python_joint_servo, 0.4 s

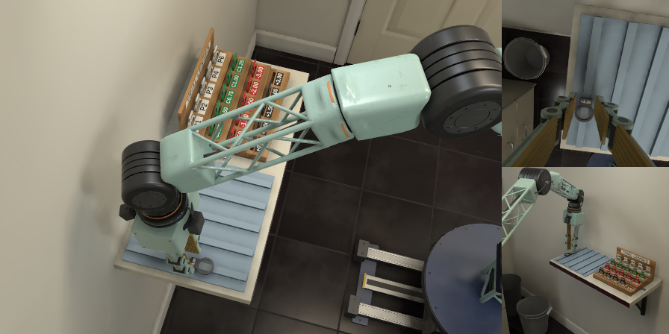R joints -22 63 55 3 70 21, 943 382 45, -14 -1 -99, -1 -100 1, 34. Torso joints 170. Base. Camera 784 750 1146, 7 -48 -87, -97 -24 6
arm.servo_j([-0.379, 1.095, 0.965, 0.051, 1.218, 0.365])
arm.gripper.move(0.034)
torso.move(0.170)
base.move(0.000, 0.000, 0.000)

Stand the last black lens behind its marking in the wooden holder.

arm.servo_j([-0.377, 1.089, 0.984, 0.054, 1.194, 0.363])
